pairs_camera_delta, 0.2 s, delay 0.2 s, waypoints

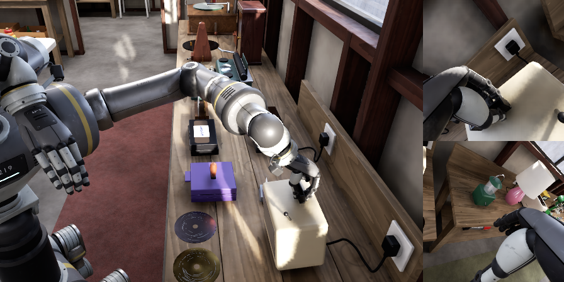R -245 49 581, -1 84 55, 75 36 -55, 81, tips 13 -10 103, 18 89 104, 3 90 105, -11 90 102, -24 88 86. L 216 128 820, 1 84 54, -100 5 -5, 7, tips 13 -28 105, 21 -46 105, 5 -47 105, -8 -33 49, -18 -33 44. Camera 1601, 1 -84 -55

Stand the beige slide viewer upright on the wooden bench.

R: position x=-1 y=+0 z=+0 | L: position x=-19 y=+12 z=-5 rotation rx=+0.1 ry=-0.7 rz=+1.1 grip=-7 thumb thumb_x=+7 thumb_y=-43 thumb_z=-28 index index_x=-7 index_y=+21 index_z=-12 middle middle_x=-1 middle_y=+19 middle_z=-11 ring ring_x=+0 ring_y=+0 ring_z=+0 little little_x=+0 little_y=-1 little_z=-1
